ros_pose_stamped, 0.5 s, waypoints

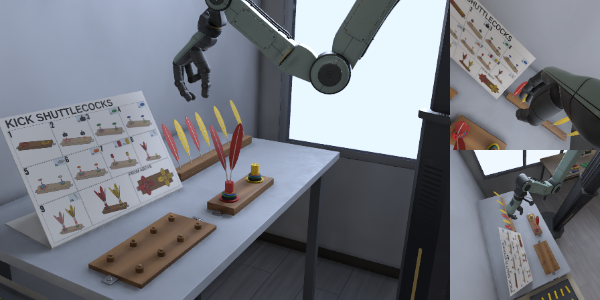R 450 378 1109, -23 -12 -97, 82 51 -25, 28, tips 19 33 149, 30 79 150, 8 80 150, -13 48 79. Base. Camera -631 946 1344, 81 -49 -31, -52 -85 1
pose: {position: {x: 0.4499, y: 0.3782, z: 1.1086}, orientation: {x: -0.481, y: -0.867, z: 0.107, w: 0.071}}
gripper: {position: 0.0276}
thumb: {thumb_x: 0.0194, thumb_y: 0.0327, thumb_z: 0.1489}
index: {index_x: 0.0303, index_y: 0.0792, index_z: 0.1504}
middle: {middle_x: 0.0083, middle_y: 0.0796, middle_z: 0.1496}
ring: {ring_x: -0.0133, ring_y: 0.0485, ring_z: 0.0793}
base: {forward: 0.0000, left: 0.0000, turn_left: 0.000}

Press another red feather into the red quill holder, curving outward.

pose: {position: {x: 0.5667, y: 0.4409, z: 1.0336}, orientation: {x: -0.497, y: -0.848, z: 0.159, w: 0.093}}
gripper: {position: 0.0278}
thumb: {thumb_x: 0.0194, thumb_y: 0.0328, thumb_z: 0.1489}
index: {index_x: 0.0304, index_y: 0.0786, index_z: 0.1497}
ring: {ring_x: -0.0133, ring_y: 0.0483, ring_z: 0.0788}
